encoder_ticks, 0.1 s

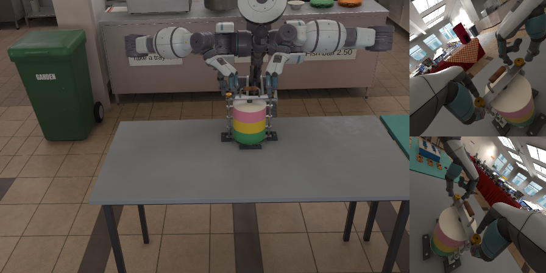R joints 145 66 -88 122 96 -61 16, 654 -176 235, 8 6 -100, 71 70 10, 19, tips 21 31 153, 22 85 155, 8 54 92. L joints 146 43 -87 126 73 -78 70, 650 13 234, 7 -4 -100, -95 29 -8, 17, tips 22 -32 153, 23 -84 155, 9 -55 82. Torso joints 282. Camera 2251 -185 1001, -85 -6 -53, -4 100 -4
3701,2798,1042,3440,3138,1359,2225,19,21,31,153,22,85,155,8,54,92,3704,2533,1061,3478,2876,1160,2844,17,22,-32,153,23,-84,155,9,-55,82,282

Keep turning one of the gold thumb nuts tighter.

3654,2789,1073,3368,3322,1358,1921,19,21,31,153,22,85,155,8,54,92,3731,2469,1039,3467,2863,1013,3056,17,22,-33,153,22,-84,155,9,-55,87,282
